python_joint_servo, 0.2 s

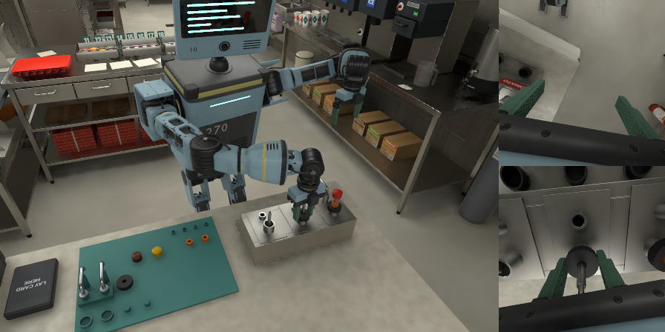R joints 101 -1 -90 55 90 -90 60, 547 21 136, 0 0 -100, 8 100 0, 45. L joints 133 75 -96 117 -71 108 -135, 342 383 296, 0 0 -100, 0 100 0, 110. Torso joints 503. Base. Camera 1089 -547 906, -67 44 -60, 54 84 2
right.servo_j([1.766, -0.018, -1.571, 0.959, 1.568, -1.569, 1.056])
right.gripper.move(0.045)
left.servo_j([2.314, 1.315, -1.674, 2.048, -1.241, 1.883, -2.362])
left.gripper.move(0.110)
torso.move(0.503)
base.move(0.000, 0.000, 0.000)

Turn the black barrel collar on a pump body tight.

right.servo_j([1.778, -0.018, -1.595, 0.958, 1.592, -1.557, 1.259])
right.gripper.move(0.035)
